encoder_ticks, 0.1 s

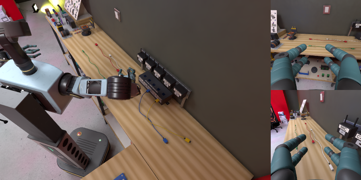R joints 21 124 -72 129 61 46 108, 395 -362 1075, 83 52 -21, 53 -85 0, 44, tips 19 -30 131, 19 30 131, -19 29 131, -19 -30 131. L joints 45 124 -83 129 43 35 125, 403 366 1095, 83 -52 -21, -53 -85 0, 43, tips 19 30 131, 19 -30 131, -19 -30 131, -19 29 131. Torso joints 752. Base. Camera -321 -650 1852, 59 18 -79, 29 -96 0
2289,3463,1232,3510,2740,2569,3279,44,19,-30,131,19,30,131,-19,29,131,-19,-30,131,2563,3454,1105,3512,2534,2447,3476,43,19,30,131,19,-30,131,-19,-30,131,-19,29,131,752,0,0,2048

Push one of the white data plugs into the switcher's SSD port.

2290,3464,1232,3512,2740,2568,3279,44,19,-31,131,19,29,131,-19,29,131,-19,-30,131,2563,3454,1105,3511,2534,2447,3476,44,19,30,131,19,-30,131,-19,-30,131,-19,30,131,752,0,2,2012
